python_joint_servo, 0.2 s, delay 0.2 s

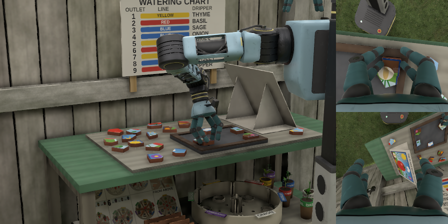R joints 147 6 -118 60 147 -105 -43, 442 -36 504, 0 0 -100, 0 100 0, 112, tips 19 -66 131, 19 66 131, -19 66 131, -19 -66 131. L joints 95 93 -122 121 -87 80 142, 263 360 60, -33 -16 -93, -44 90 0, 33, tips 19 25 131, 19 -24 131, -19 -26 131, -19 27 131. Torso joints 736. Base. Camera -1341 700 545, 97 -12 -23, -12 -99 -1
right.servo_j([2.560, 0.100, -2.067, 1.048, 2.571, -1.825, -0.750])
right.gripper.move(0.112)
right.move_thumb(0.019, -0.066, 0.131)
right.move_index(0.019, 0.066, 0.131)
right.move_middle(-0.019, 0.066, 0.131)
right.move_ring(-0.019, -0.066, 0.131)
left.servo_j([1.659, 1.625, -2.124, 2.106, -1.512, 1.400, 2.475])
left.gripper.move(0.033)
left.move_thumb(0.019, 0.025, 0.131)
left.move_index(0.019, -0.024, 0.131)
left.move_middle(-0.019, -0.026, 0.131)
left.move_ring(-0.019, 0.027, 0.131)
torso.move(0.736)
base.move(0.000, 0.000, 0.000)

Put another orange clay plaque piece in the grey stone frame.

left.servo_j([1.642, 1.611, -2.136, 2.094, -1.521, 1.369, 2.474])
left.move_thumb(0.019, 0.024, 0.131)
left.move_middle(-0.019, -0.007, 0.125)
left.move_ring(-0.019, 0.008, 0.125)
